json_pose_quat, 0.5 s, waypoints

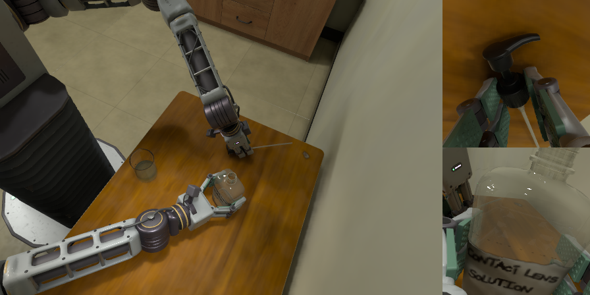R 757 107 843, 49 84 -25, 87 -50 0, 80. L 732 303 767, 34 26 -90, -62 79 0, 28. Camera 802 -172 1524, -16 50 -85, 90 43 8
{"right": {"position": [0.757, 0.107, 0.843], "rotation": [0.306, -0.684, -0.395, -0.532], "gripper": 0.080}, "left": {"position": [0.732, 0.303, 0.767], "rotation": [0.207, -0.319, 0.922, 0.069], "gripper": 0.028}}

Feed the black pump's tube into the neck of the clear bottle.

{"right": {"position": [0.756, 0.107, 0.837], "rotation": [0.304, -0.686, -0.398, -0.528], "gripper": 0.074}, "left": {"position": [0.733, 0.302, 0.798], "rotation": [0.206, -0.321, 0.922, 0.066], "gripper": 0.001}}
